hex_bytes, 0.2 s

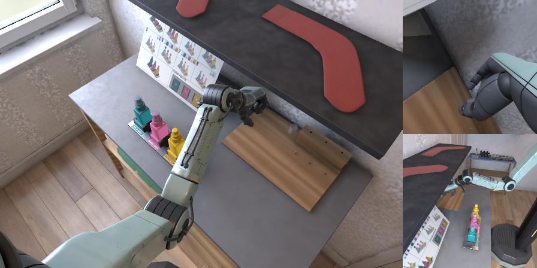R 171 770 581, 39 92 -10, 47 -10 88, 21, tips 19 28 149, 20 84 150, 8 53 90, -13 49 80. Base. Camera 888, -1 83 55, 100 1 0

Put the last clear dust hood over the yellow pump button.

6939289817A576473AD20800800800800800800800800800800800800800800800
